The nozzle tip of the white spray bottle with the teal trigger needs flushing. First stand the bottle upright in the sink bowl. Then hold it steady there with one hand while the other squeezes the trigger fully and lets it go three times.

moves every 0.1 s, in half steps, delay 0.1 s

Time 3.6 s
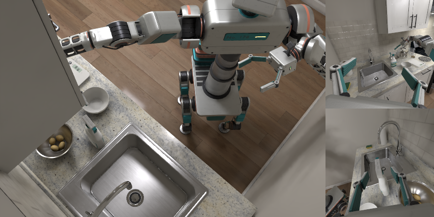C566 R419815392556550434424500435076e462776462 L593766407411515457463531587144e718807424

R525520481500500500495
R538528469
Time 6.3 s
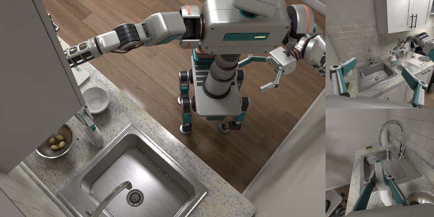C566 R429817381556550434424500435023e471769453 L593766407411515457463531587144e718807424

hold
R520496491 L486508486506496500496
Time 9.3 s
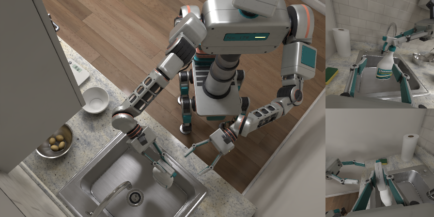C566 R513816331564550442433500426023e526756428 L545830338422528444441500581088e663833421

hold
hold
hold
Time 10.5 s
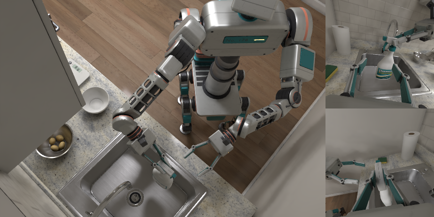C566 R513824331564551442433500426023e525762427 L545838338422529444441499581088e664840420

R502572499e501558485 L502576499e504580488
R501564497e503554484 L502566499e505576485
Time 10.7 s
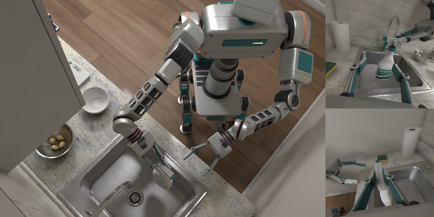C566 R513830331564551442433501426023e525767426 L545845338422529444441499581088e664847420

R500560500502498499500e505550483 L500564500502500499500e505574483
R500558500e502548487 L500562500e504574482
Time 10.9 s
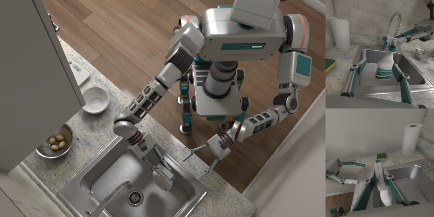C566 R513835330564551442433501426023e525771425 L545850337422529444441499581088e665853418

R500558500e500544487 L500562500e505576479
R500560500e505544483 L500562500e507578478
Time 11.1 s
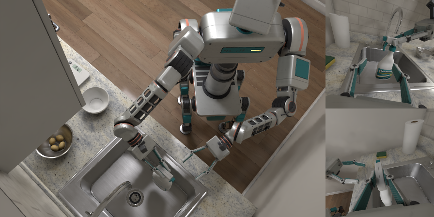C566 R513840330564551443433501426023e526775424 L545855337422530444441499581088e665859417

R500556500e508544482 L500558500e506578476
R501552502e512544481 L501554502e506578475
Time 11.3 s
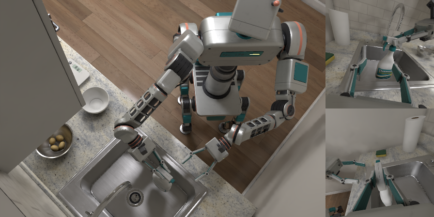C566 R513846330564551443433501426023e526779422 L545860337423530444441499581088e665865415

R501550502e512542481 L501554502e506580475
R499550503e510540481 L501552502e505580473
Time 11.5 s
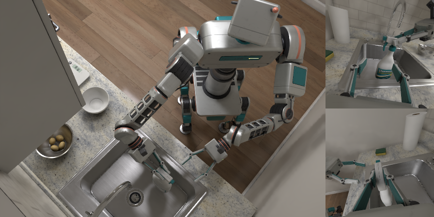C566 R513850330564551443433501426023e527782421 L545864337422530444441499581088e666871413

R499542503e511536483 L501546502e504578471
R499532504497500499500e511532488 L501534502498500501500e504574469
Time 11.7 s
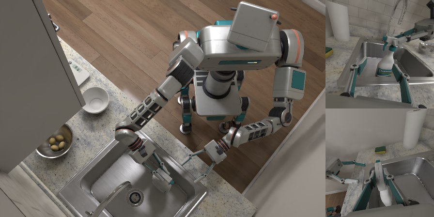C566 R513854330564551443433501426023e528785419 L545868337423530444441499581088e666877411

Re511522494 L501520504496500501500e503560471
R500498506 L499504504e500536481
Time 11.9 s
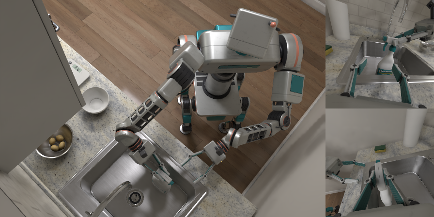C566 R513856330564551443433501426023e529788418 L545871337422529444441499581088e667883408

R500490506497500499500 L499494504
hold
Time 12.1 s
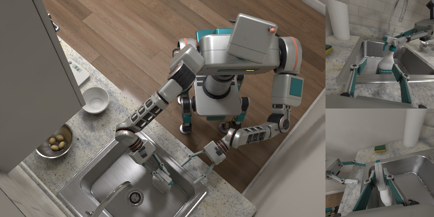C566 R513855331564550442433501426023e530788419 L545870338422528444441500581088e667884407

hold
hold
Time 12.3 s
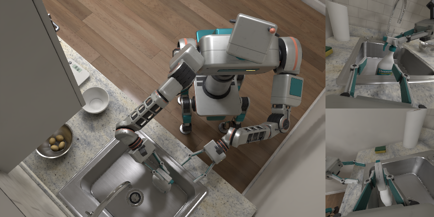C566 R513855331564550442433500426023e530787419 L545869338422528444441500581088e666884407

L501506497500500500500
hold
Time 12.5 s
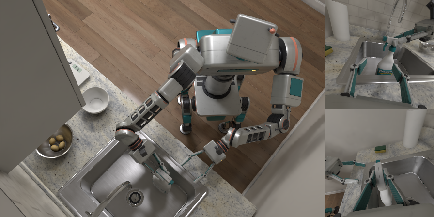C566 R513856331564550442433500426023e530788419 L545870338422528444441500581088e666885407

R503496501
R515504499 L501502502
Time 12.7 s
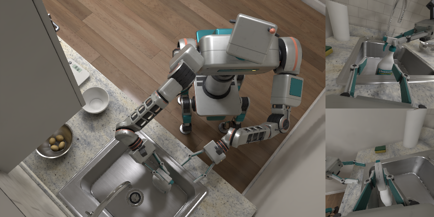C566 R513855331564550442433500426023e530788419 L545869338422528444441500581088e667884407

R534512494e513496502
R561522491e525492506
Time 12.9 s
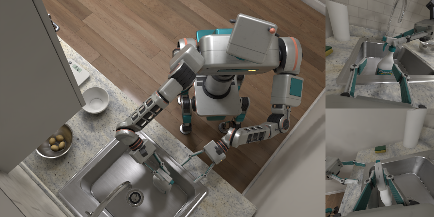C566 R515856331564550442433500426023e531788419 L545870338422528444441500581088e667885407

R581530488e528490507
R575540490e523498500
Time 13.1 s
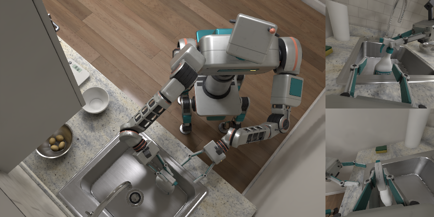C566 R521858330564550442433500426023e533787419 L545870338422528444441500581088e667885407

R554546491e519506493
R528540496e504512488
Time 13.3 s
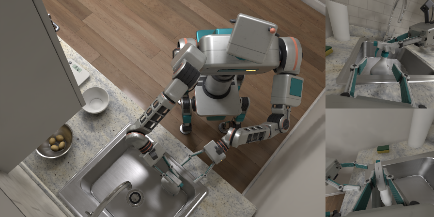C566 R526862329564550442433500426023e535787419 L545870338422528444441500581088e667885407

R511532500e503510490
R505518502e498506494
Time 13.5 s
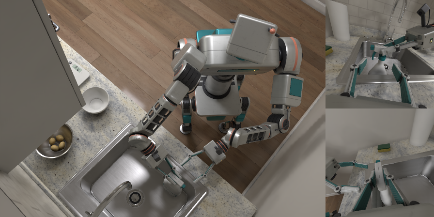C566 R528865328564550442433500426023e535788418 L545870338422528444441500581088e667885407

R501512502500500500528e497504497
R501504502
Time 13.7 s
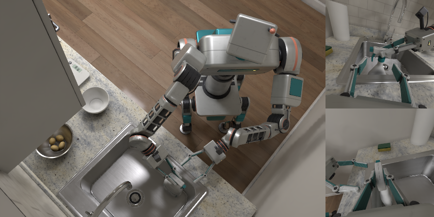C566 R528866328564550442433500426024e535788418 L545870338422528444441500581088e667885407

R500502500
hold
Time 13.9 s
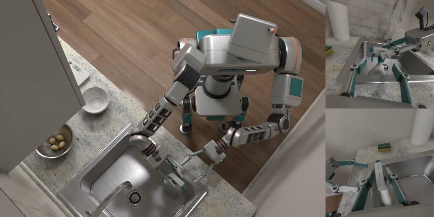C566 R528866328564550442433500426051e535788418 L545870338422528444441500581088e667885407

hold
hold
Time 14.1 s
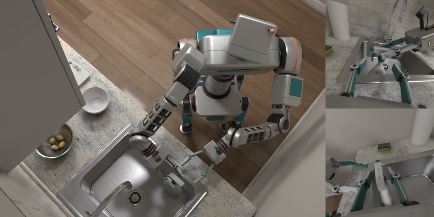C566 R528866328564550442433500426052e535788418 L545870338422528444441500581088e667885407

hold
hold
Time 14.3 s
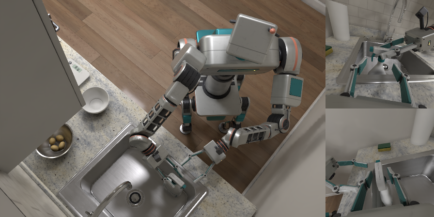C566 R528866328564550442433500426052e535788418 L545870338422528444441500581088e667885407

hold
R499498503500500500461 L488510491e493488498
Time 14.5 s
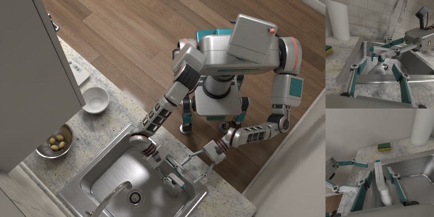C566 R528866328564550442433500426052e535788418 L545870338422528444441500581088e667885407

R499496503 L474522482e484482497
L457538469500498500500e466476499
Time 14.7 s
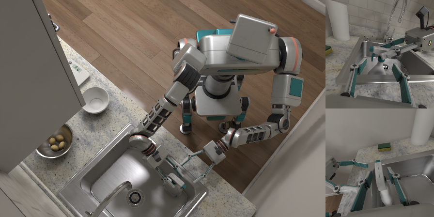C566 R528866329564550442433500426046e535788418 L544871337422528444441500581088e666884407

R500500500500500500460 L444548461e451468500
R499500498500500500476 L440544456e443458501
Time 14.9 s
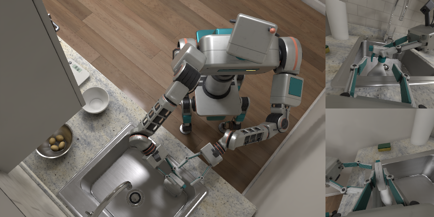C566 R528866329564550442433500426023e535788418 L539875334423528443441500581088e662882407

L442534457e441450502
R500500500 L451524462e446454502
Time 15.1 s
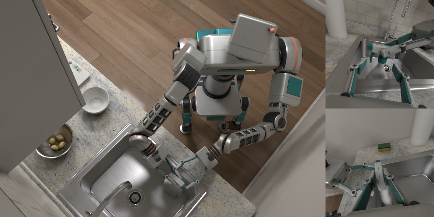C566 R528866329564550442433500426023e535788418 L534878331423528443441500581088e658878407

L464514470e455462503
L478508480e471474502
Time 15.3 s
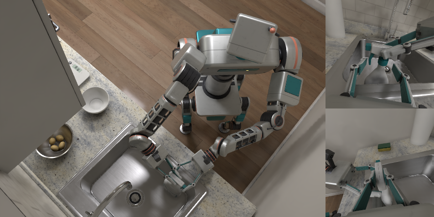C566 R528866329564550442433500426023e535788418 L531880328423528443441500581088e654874407

Le484486502
L496500495
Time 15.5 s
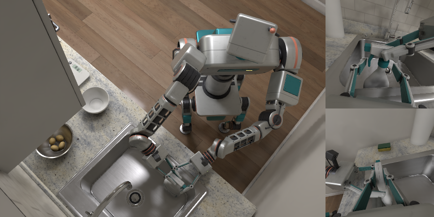C566 R528866329564550442433500426023e535788418 L530880327423528443441500580088e652873407

L497498499500500500460
L500500500500500500460
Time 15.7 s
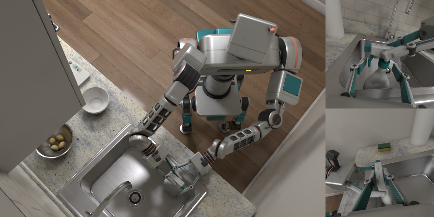C566 R528866329564550442433500426023e535788418 L530880327423528443441500580088e652873408

L500500500500500500460
hold
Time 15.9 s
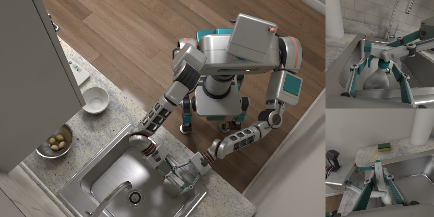C566 R528866329564550442433500426023e535788418 L530880327423528443441500580075e652873408

L500500500500500500460
L497498503500500500479
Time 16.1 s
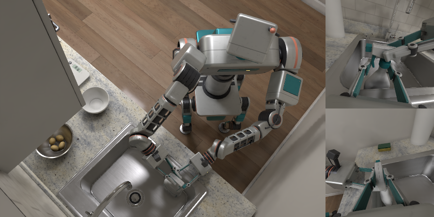C566 R528866329565550442433500426023e535788418 L530880327423528443441499580050e652873407

hold
hold
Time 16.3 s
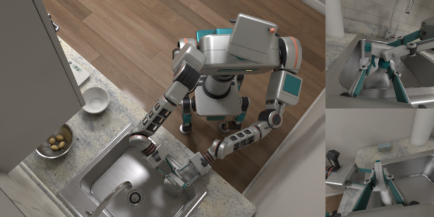C566 R528866329565550442433500426023e535788418 L530880327423528443441499580050e652873408

hold
hold
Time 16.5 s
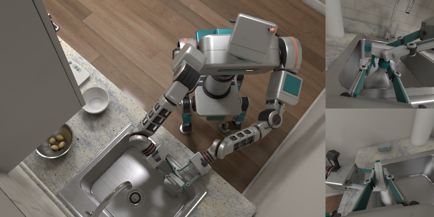C566 R528866329564550442433500426023e535788418 L530880327423529443440499580049e652873408

L500498500497500499500
hold
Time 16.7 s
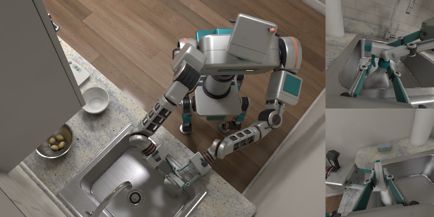C566 R528866329564549442433500426023e535788418 L530880327423529443440498580048e652873408

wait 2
L500498500497500499533
hold
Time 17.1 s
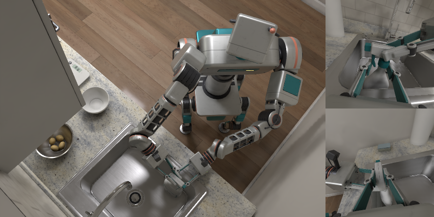C566 R528866329564549442433500426023e535788418 L530880327423528443440499580048e652873408

hold
L495498504497502499500
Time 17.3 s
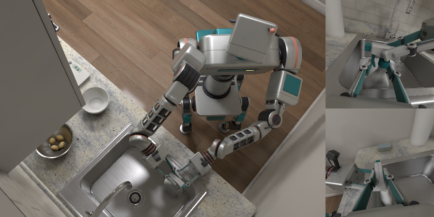C566 R527866329564550442433500426023e535788418 L530880326423528443440499580067e652873408

hold
hold
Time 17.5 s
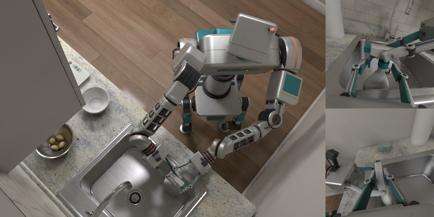C566 R528866329564550442433500426023e535788418 L529880327423528443440500580082e651873408

hold
hold
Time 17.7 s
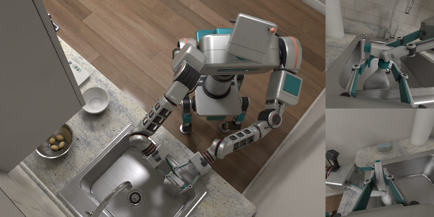C566 R528866329564550442433500426023e535788418 L529880327423528443441500580082e651873408

L502500499500500500460
L502500499500500500460
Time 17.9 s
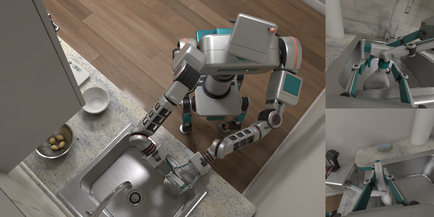C566 R528866329564550442433500426023e535788418 L529880327423528443441500580080e651873408

L502500499500500500460
L497500503500500500470
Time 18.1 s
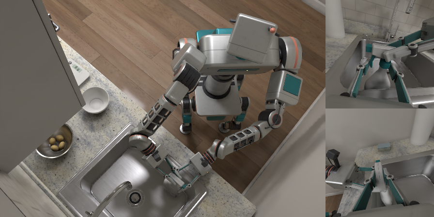C566 R528866329564550442433500426023e535788418 L530880327423528443441500581049e652873408

L500498500
hold
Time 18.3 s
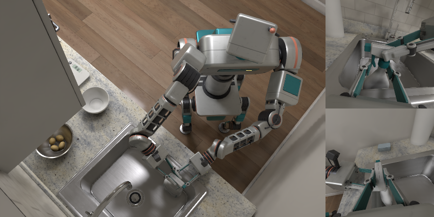C566 R528866329564550442433500426023e535788418 L530880327423528443440499580049e652873408

hold
hold
L500498500497500499533
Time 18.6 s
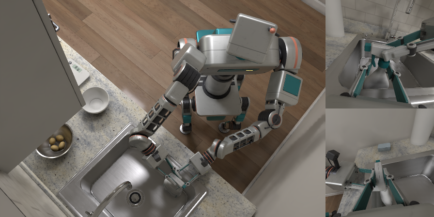C566 R528866329564550442433500426023e535788418 L530880327423528443440499580048e652873408

hold
hold
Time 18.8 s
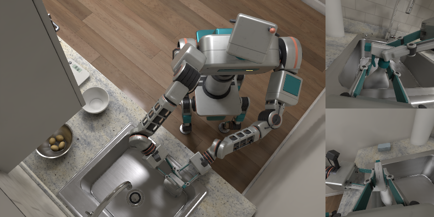C566 R527866329564550442433500426023e535788418 L530880326423528442440499580065e652873408

hold
hold
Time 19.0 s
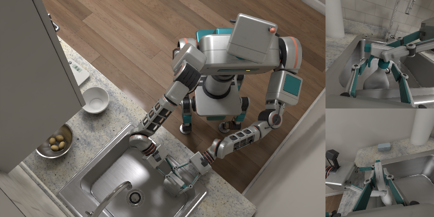C566 R528866329564550442433500426023e535788418 L530880327423528443440500580082e652873408

hold
L500500500499500498460
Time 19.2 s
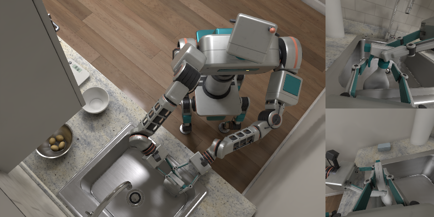C566 R528866329564550442433500426023e535788418 L530880327423528443440500580082e652873408

L500500500499500498460
L500500500500500500460
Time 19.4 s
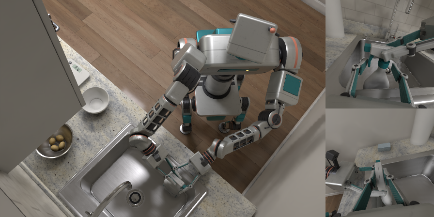C566 R528866329564550442433500426023e535788418 L530880327423528442440500580071e651873408

L500500500500502500462
hold
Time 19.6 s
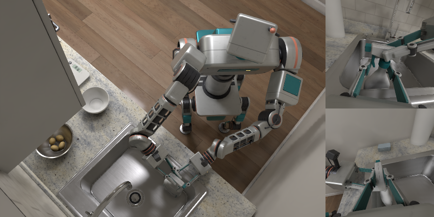C566 R528866329564550442433500426023e535788418 L530880327423528443440499580049e652873408

hold
hold
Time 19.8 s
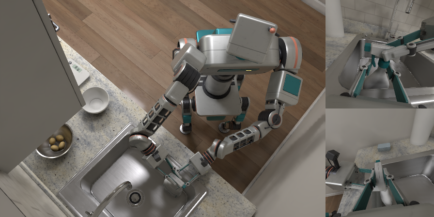C566 R528866329564550442433500426023e535788418 L530880327423528443441499580049e652873408

hold
L500498500497500499533
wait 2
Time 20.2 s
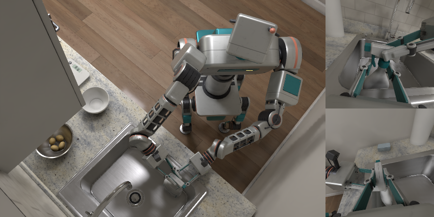C566 R528866329564550442433500426023e535788418 L530880327423528443440499580048e652873408

hold
hold
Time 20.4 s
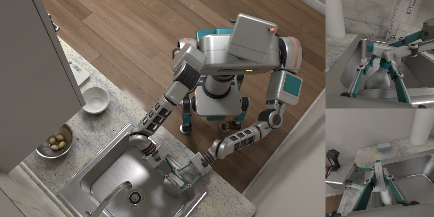C566 R528866329564550442433500426023e535788418 L530880327423528443440500580082e652873408

hold
hold
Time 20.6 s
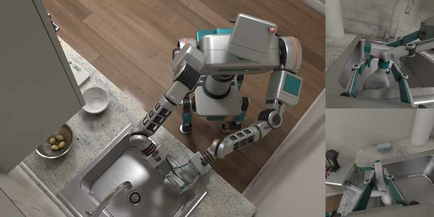C566 R528866329564550442433500426023e535788418 L529880327423528443441500580082e651873408

hold
hold
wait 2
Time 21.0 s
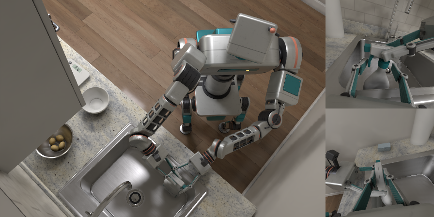C566 R528866329564550442433500426023e535788418 L530880327423528443441500580082e652873408

L499500498
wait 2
L500500500
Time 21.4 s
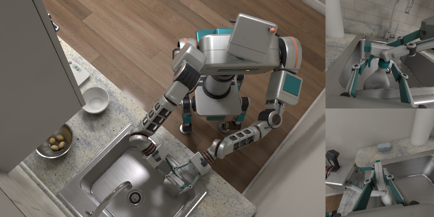C566 R528866329564550442433500426023e535788418 L529880327423528443441500580082e651873408

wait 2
L514496510500500500503
R500500500500500500540 L531488523500500500506
